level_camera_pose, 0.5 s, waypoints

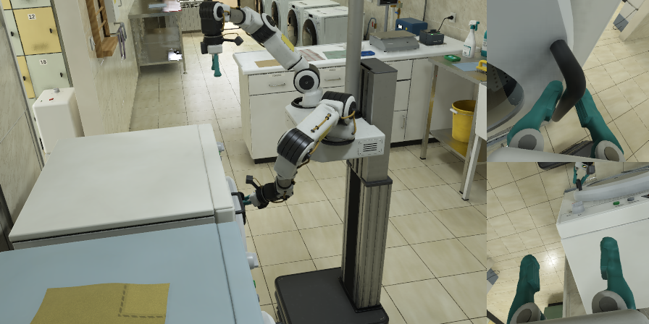R -116 418 1547, 0 100 0, 16 0 -99, 72. L -54 918 1492, -80 48 37, 42 0 91, 13. Camera 1798, -2 45 89, 100 5 0
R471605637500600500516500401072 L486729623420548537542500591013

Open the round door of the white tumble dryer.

L494730623423550539545500589000
